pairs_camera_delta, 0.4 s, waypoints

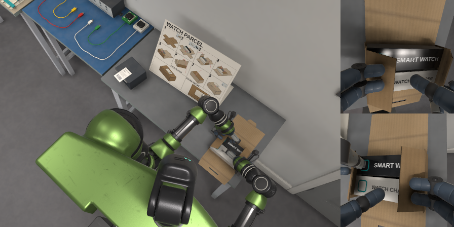R 302 194 1296, 3 -17 98, 81 58 7, 33, tips 0 -25 130, 12 24 131, -12 25 131. L 261 121 1333, 24 56 79, 72 44 -53, 33, tips 0 25 130, 12 -24 131, -12 -24 130. Base. Camera 1349, 1 -39 -92

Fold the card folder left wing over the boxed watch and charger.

R: position x=-10 y=-1 z=+21 rotation rx=-0.9 ry=+2.8 rz=+0.2 grip=-1 thumb thumb_x=+0 thumb_y=+0 thumb_z=+0 index index_x=+0 index_y=-1 index_z=+0 middle middle_x=+0 middle_y=-2 middle_z=-1 | L: position x=+9 y=+14 z=+14 rotation rx=+1.7 ry=-1.8 rz=+0.8 grip=-1 thumb thumb_x=+0 thumb_y=-1 thumb_z=-1 index index_x=+0 index_y=+1 index_z=+0 middle middle_x=+0 middle_y=+1 middle_z=+0 | base forward=+0 left=+0 turn_left=+0.0
